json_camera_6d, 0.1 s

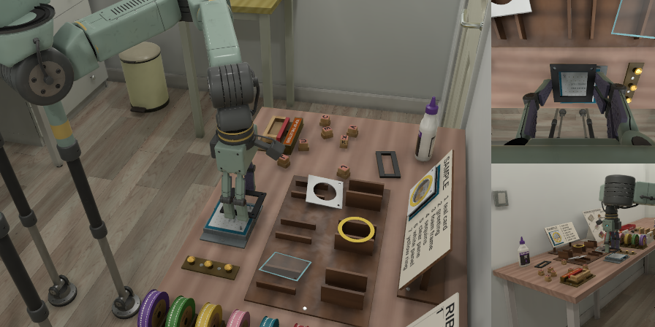R -5 67 968, 8 79 61, -32 60 -73, 72. Base. Camera 1391, -7 -79 -61
{"arm": {"position": [-0.005, 0.067, 0.968], "rotation": [0.944, 0.135, -0.302, -0.321, 0.599, -0.734], "gripper": 0.072}, "base": [0.000, 0.000, 0.000]}

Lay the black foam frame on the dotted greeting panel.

{"arm": {"position": [-0.026, 0.077, 0.972], "rotation": [0.944, 0.141, -0.297, -0.321, 0.595, -0.737], "gripper": 0.071}, "base": [0.000, 0.000, 0.000]}
